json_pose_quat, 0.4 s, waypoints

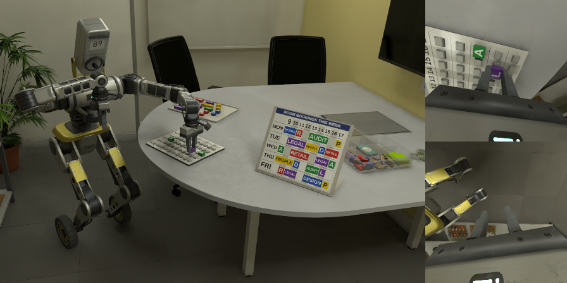R 329 -98 172, 0 0 -100, 97 -25 0, 35. L 579 211 51, 1 0 -100, 8 -100 0, 23. Base. Camera 1829 -867 896, -64 63 -44, 68 73 4
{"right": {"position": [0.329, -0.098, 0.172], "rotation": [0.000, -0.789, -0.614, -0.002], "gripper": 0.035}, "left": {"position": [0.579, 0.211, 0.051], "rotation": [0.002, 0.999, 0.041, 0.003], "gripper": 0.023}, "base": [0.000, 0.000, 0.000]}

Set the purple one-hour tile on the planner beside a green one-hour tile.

{"left": {"position": [0.579, 0.213, 0.028], "rotation": [-0.002, 0.999, 0.041, 0.000], "gripper": 0.000}}
